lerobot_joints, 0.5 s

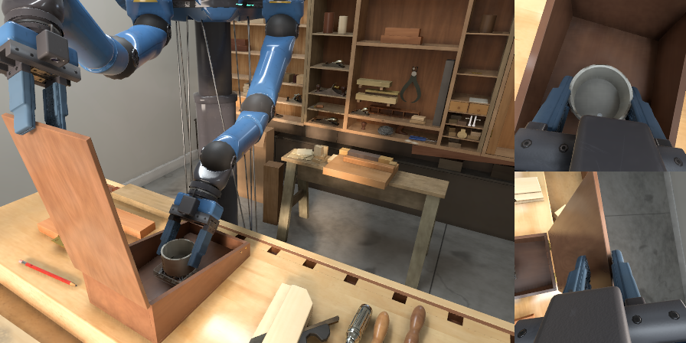R joints 12 79 44 11 -84 -62, 856 -343 370, 64 6 -76, 62 -63 47, 30. L joints -29 50 42 11 -47 -15, 744 -192 53, 55 -46 -69, -64 -77 0, 66. Torso joints 670. Camera 1354 -178 512, -88 21 -42, 23 97 1
{"right_j1.pos": 12.5, "right_j2.pos": 78.8, "right_j3.pos": 44.0, "right_j4.pos": 11.2, "right_j5.pos": -84.1, "right_j6.pos": -61.6, "right_grip.pos": 32, "left_j1.pos": -29.3, "left_j2.pos": 50.4, "left_j3.pos": 41.8, "left_j4.pos": 10.6, "left_j5.pos": -47.1, "left_j6.pos": -14.7, "left_grip.pos": 70, "t1.pos": 669.9}

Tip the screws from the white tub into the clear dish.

{"right_j1.pos": 12.5, "right_j2.pos": 79.2, "right_j3.pos": 42.9, "right_j4.pos": 11.2, "right_j5.pos": -83.6, "right_j6.pos": -61.7, "right_grip.pos": 32, "left_j1.pos": -29.3, "left_j2.pos": 50.1, "left_j3.pos": 41.2, "left_j4.pos": 10.5, "left_j5.pos": -46.8, "left_j6.pos": -14.6, "left_grip.pos": 68, "t1.pos": 669.5}
